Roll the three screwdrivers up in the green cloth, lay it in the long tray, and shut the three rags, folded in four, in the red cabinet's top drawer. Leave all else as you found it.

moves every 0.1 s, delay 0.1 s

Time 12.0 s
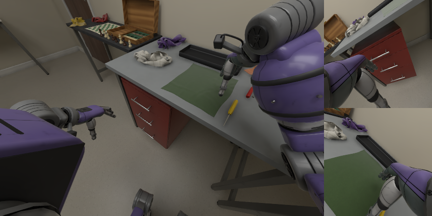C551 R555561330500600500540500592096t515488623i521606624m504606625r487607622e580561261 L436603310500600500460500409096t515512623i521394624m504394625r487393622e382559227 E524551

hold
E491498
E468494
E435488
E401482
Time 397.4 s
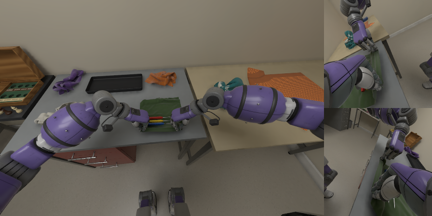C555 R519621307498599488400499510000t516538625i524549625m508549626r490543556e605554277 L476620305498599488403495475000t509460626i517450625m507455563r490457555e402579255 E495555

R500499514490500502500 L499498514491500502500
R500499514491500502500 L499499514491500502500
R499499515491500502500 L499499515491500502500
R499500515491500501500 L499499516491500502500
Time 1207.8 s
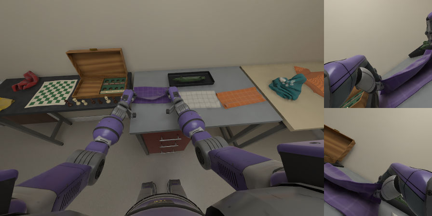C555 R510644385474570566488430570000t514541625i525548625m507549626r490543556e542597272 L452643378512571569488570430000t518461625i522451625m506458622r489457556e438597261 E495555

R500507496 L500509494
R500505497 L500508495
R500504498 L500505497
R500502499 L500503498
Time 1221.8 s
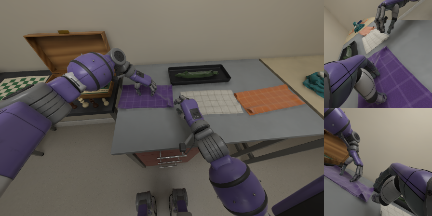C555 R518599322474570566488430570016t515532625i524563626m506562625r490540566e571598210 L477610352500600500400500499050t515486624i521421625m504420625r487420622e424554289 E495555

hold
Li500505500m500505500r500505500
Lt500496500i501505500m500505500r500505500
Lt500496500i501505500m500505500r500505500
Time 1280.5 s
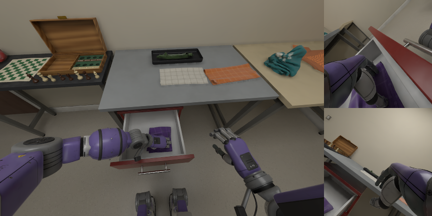C555 R550601283481574564479433571035t515522625i521571625m504572625r487572622e625538235 L497667297501599514400503492070t515496624i521411625m504411625r488411621e415580265 E495555

L500503500
hold
hold
L499502502
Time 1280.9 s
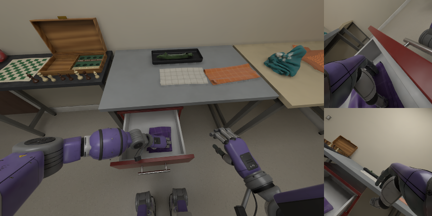C555 R550601283481574564479433571035t515522625i521571625m504572625r487572622e625538235 L497668297501599514400502492070t515497624i521411625m504411625r488411621e416580266 E495555

L499502505501501499500t501499500i501500500
L500502508502501499500t500498500
L500502509503500500500
L500502508503500500500
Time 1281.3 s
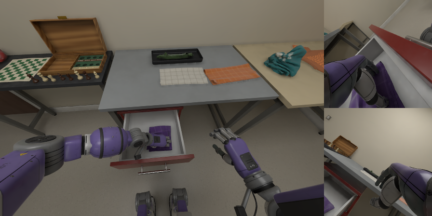C555 R550601283481574564479433571035t515522625i521571625m504572625r487572622e625538235 L497668299501599516400503493070t516496624i521411625m504411625r488411621e416579267 E495555

L501502508
L501502510502500499500t500498501
L500502510503500499500
L500502509503500500500t499498501i499499501
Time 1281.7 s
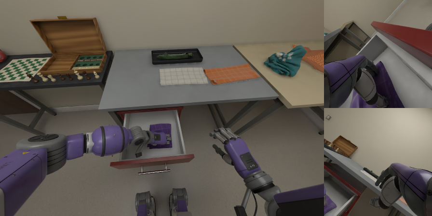C555 R550601283481574564479433571035t515522625i521571625m504572625r487572622e625538235 L497668303501598519400503492070t515496624i522411625m504411625r488411621e417579268 E495555

L500503509503500500500i499500500
L500503510
L500503510502501499500t500498500i500501500m500501500r500504500
L500503508502501499500t501493500i500503500m500503500r500505500
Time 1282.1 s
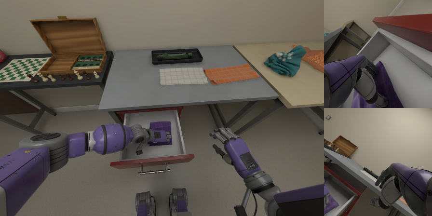C555 R550601283481574564479433571035t515522625i521571625m504572625r487572622e625538235 L497668307501597522400503492069t514496625i521411625m504411625r488411621e419579269 E495555

L500503505502500499500t501488500i500506501m500504500
Li500506500r500503500
Lt501493500m500503500r500503500
Lt502497500m500503500r500505500
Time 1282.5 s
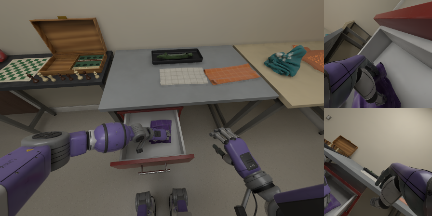C555 R550601283481574564479433571035t515522625i521571625m504572625r487572622e625538235 L497668310501597525400503493058t513488625i521416626m504415625r488416621e419579269 E495555

Li500502500m500504500r500505500
L500503499t502499500
L500503502t502501500i500499500m500499500r500499500
L500502504501501500500t502505500i500495500m500494500r500492500
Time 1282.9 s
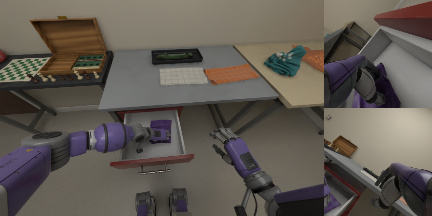C555 R550601283481574564479433571035t515522625i521571625m504572625r487572622e625538235 L498668310502597525400504493056t513489625i521417626m504418625r488421621e419579269 E495555

L500502507503500500500t501508500i500493500m500491500r500488500
L500502509503500500500t501508500i500493500
L500502510503500500500t501507500
L500502510503500500500i501497500
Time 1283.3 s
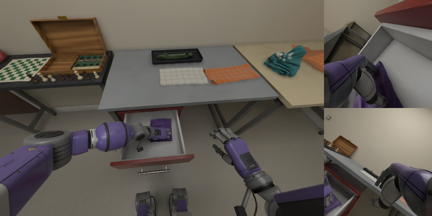C555 R550601283481574564479433571035t515522625i521571625m504572625r487572622e625538235 L498668313501596528400503493071t515496625i521409626m504410625r488410621e420579270 E495555

L501501510503500499500
L501501510503501499500r500501500
L500502510503501500500t500494500i500502500m500502500r500505500
L500501510503500500500t500488500i499505500m500503500
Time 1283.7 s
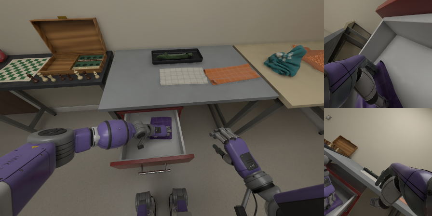C555 R550601283481574564479433571035t515522625i521571625m504572625r487572622e625538235 L498668317502595532400504494075t515499625i522408626m504409625r488410621e422578272 E495555

L501501510503500499500t501485500i499507500m500504500
L501501511503500499500t501489500i500506500m500504500r500503500
L501501511503500500500t501494500i500505500m500505500r500505500
L500501510503500500500i500504500m500505500r500507500
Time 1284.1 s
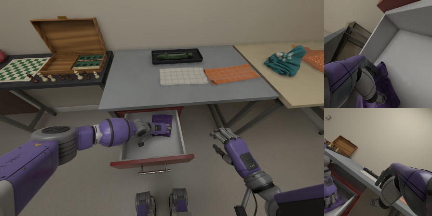C555 R550601283481574564479433571035t515522625i521571625m504572625r487572622e625538235 L498668322502593536400504494056t515486624i521415626m504414625r488415621e424578273 E495555

L500501510503500500500t501500500m500505500r500506500
L500501510503500500500i500502500r500505500
L501501511503501500500i500502500m500503500r500504500
L501502511503501500500
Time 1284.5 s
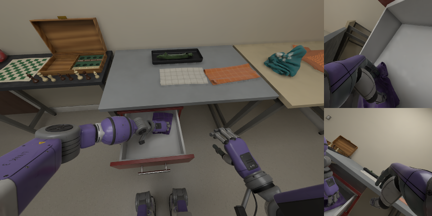C555 R550601283481574564479433571035t515522625i521571625m504572625r487572622e625538235 L498668326501592540400504494051t515485624i521418626m504420625r488423621e426578275 E495555

L501502510r500502500
L500501509502500499500m500501500r500502500
L500502510503500499500
L500501510503500500500i500501500
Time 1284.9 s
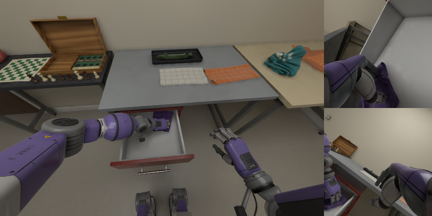C555 R550601283481574564479433571035t515522625i521571625m504572625r487572622e625538235 L498668331502590543400505495050t515485624i521420626m504421625r488426621e429575278 E495555

L500501508502500500500m500501500
L500501506502500500500t500499500
L500501504
Lr500501500
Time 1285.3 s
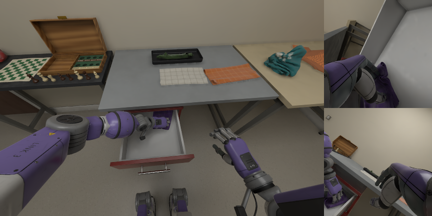C555 R550601283481574564479433571035t515522625i521571625m504572625r487572622e625538235 L499668334502589546400505495049t514485624i521420626m504422625r488426621e431574280 E495555

Li500501500
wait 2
Lt501503500i500497500m500496500r499495501
Lt501510500i500490500m500489500r499485501
L500500499t501515500i500486500m500485500r500481500
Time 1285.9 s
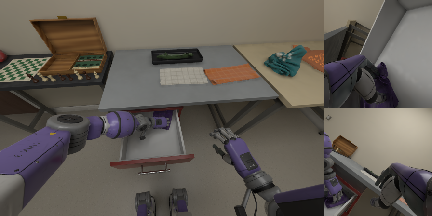C555 R550601283481574564479433571035t515522625i521571625m504572625r487572622e625538235 L499668335502589546400505495051t514486624i521419626m504420625r487424622e432574280 E495555

Lt501514500i500488500m500488500r500486499
Lt502511500r500492499
Li500499500
Lt502505500
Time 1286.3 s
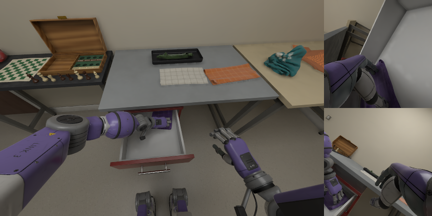C555 R550601283481574564479433571035t515522625i521571625m504572625r487572622e625538235 L499668334502589546400505495080t514501625i521406626m504406625r487406622e432574280 E495555

Lt501502500i500498500r500501500
Lt501495501i501500500m500502500r500505500
Lt501489501i500503500m500503500
Lt501483501i500507501m500505500
L501500500
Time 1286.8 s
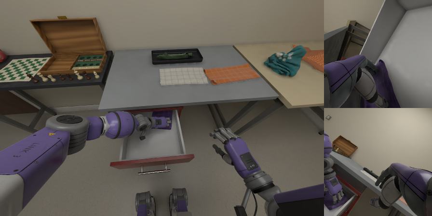C555 R550601283481574564479433571035t515522625i521571625m504572625r487572622e625538235 L498668334502589546400504495073t514496625i521408626m504408625r487410622e431574280 E495555

Lt502493500i500503500r500502500
Lt502500499i500500499r500503500
Lt502503499m500501500r500503500
Li500500499m500502500r500504500
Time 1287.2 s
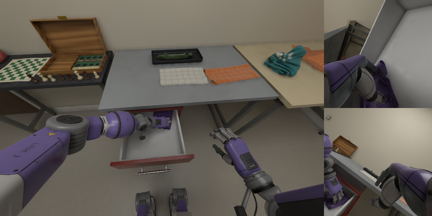C555 R550601283481574564479433571035t515522625i521571625m504572625r487572622e625538235 L499667335502589546400504495061t513489625i521412626m504411625r487412622e431574280 E495555

Li500501500m500504500r500505500
Lr500505500
Li500501500
Lt501501500m500501500r500502500
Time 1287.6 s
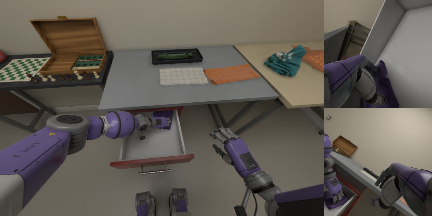C555 R550601283481574564479433571035t515522625i521571625m504572625r487572622e625538235 L499667334502589546400505495061t514490625i521413626m504415625r487418622e432574280 E495555

hold
Lt501505500i500497500m500497500r500496501
Lt501512500i500490500m500489500r500487501
Lt501515500m500485500r500482500
Lt501513500i500490500m500488500r500485499
Lt502509499
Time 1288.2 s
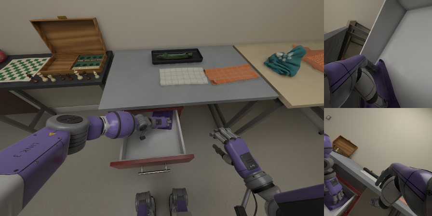C555 R550601283481574564479433571035t515522625i521571625m504572625r487572622e625538235 L499667334502589546400505495080t514501625i521405626m504405626r487406623e432574280 E495555

Lt502507499i500494499
Lt502503499r500501500
Lt501495501i500502500m500502500r500505500
Lt501489503i500505501m500503500
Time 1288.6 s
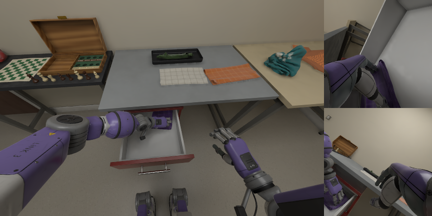C555 R550601283481574564479433571035t515522625i521571625m504572625r487572622e625538235 L499667334502589546400505495095t514509624i521399626m504399626r487399622e432574280 E495555

Li500505501
Lr500502500
Lt502498500i500501500
Lt502501500i500499500
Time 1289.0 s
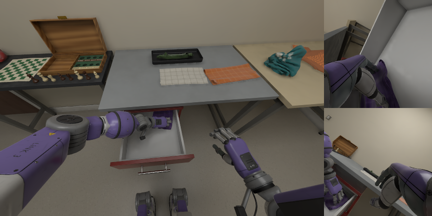C555 R550601283481574564479433571035t515522625i521571625m504572625r487572622e625538235 L499667335502589546400504495083t513501626i521404627m504402626r487404622e432574280 E495555

Lt502502500i500498500
Lt502502500r500501500
Lt502502500m500499500
hold
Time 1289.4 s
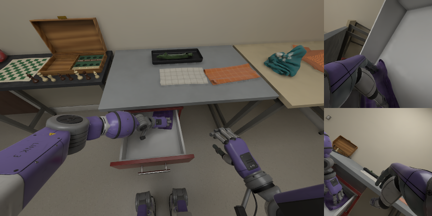C555 R550601283481574564479433571035t515522625i521571625m504572625r487572622e625538235 L499667335502589546400505495086t513503625i521402627m504402626r487405622e432574280 E495555

L500500499t502500500
L500498499t502499500m500501500
L500496499i500501500
L501493498
L501490497t501501500i500499499
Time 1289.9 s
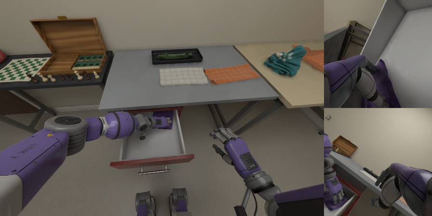C555 R550601283481574564479433571035t515522625i521571625m504572625r487572622e625538235 L499667334502589546400505495085t514503625i521403627m504402626r487405622e430575279 E495555

L500488496t500505499i500496499m500497500r500493500
L500487496
L501485496499500500500t500503499
L500484494
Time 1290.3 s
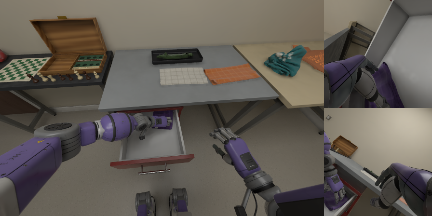C555 R550601283481574564479433571035t515522625i521571625m504572625r487572622e625538235 L499662333502589546400505495091t515506625i521400626m504400626r487400622e426577275 E495555

L501481488498500500500
L502480481496500500500
L504478475495500500500
L505476471496500500500
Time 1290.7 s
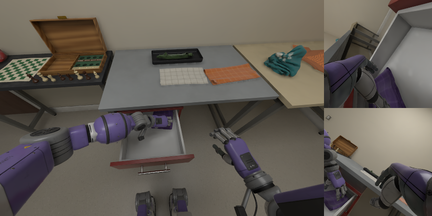C555 R550601283481574564479433571035t515522625i521571625m504572625r487572622e625538235 L499654327502590543400504495093t515507624i521399626m504399626r487399622e420577271 E495555

L505474471496500499500
L505473474495499499500
L504473479495500500500
L504473486495500500500
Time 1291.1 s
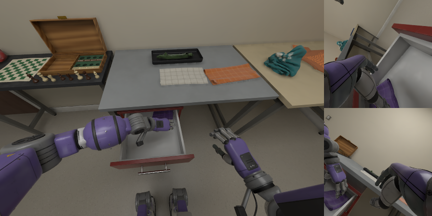C555 R550601283481574564479433571035t515522625i521571625m504572625r487572622e625538235 L501643315502593537400505494093t515507624i521399626m504399626r487399622e413577266 E495555

L504471491494500500500
L504471493492500500500
L505469495492500500500
L505467496492500500500
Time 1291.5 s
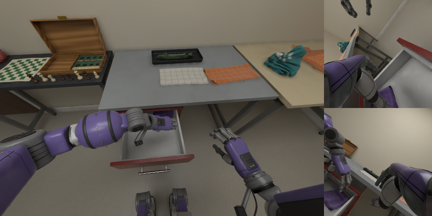C555 R550601283481574564479433571035t515522625i521571625m504572625r487572622e625538235 L503631310502596529400504493093t515507624i521399626m504399626r487399622e411573268 E495555

L506466496492500500500
L506465497492500500500
L506464498493500500500
L506465499493500500500
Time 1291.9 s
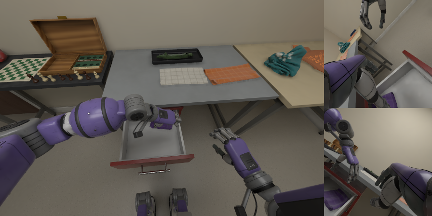C555 R550601283481574564479433571035t515522625i521571625m504572625r487572622e625538235 L505617308502598518400503493093t515507624i521399626m504399626r487399622e411568274 E495555

L505471500494500500500
L504479501496500500500
L502489501
L501496500499500500500
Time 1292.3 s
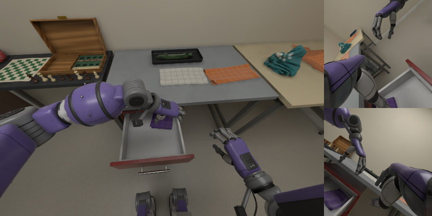C555 R550601283481574564479433571035t515522625i521571625m504572625r487572622e625538235 L507605308502599510400503493093t515507624i521399626m504399626r487399622e413562279 E495555

hold
hold
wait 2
L500500501
hold
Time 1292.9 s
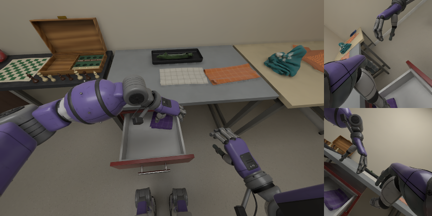C555 R550601283481574564479433571035t515522625i521571625m504572625r487572622e625538235 L507604308502600509400502492093t515507624i521399626m504399626r487399622e413562279 E495555

hold
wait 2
B500497500
B500493500
B500488500
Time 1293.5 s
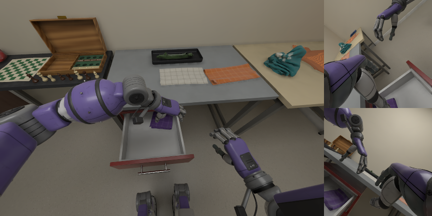C555 R550601283481574564479433571035t515522625i521571625m504572625r487572622e625538235 L508604308502600509400503493093t515507624i521399626m504399626r487399622e413562279 E495555

B500484500
B501481500
B501478500
B500475499
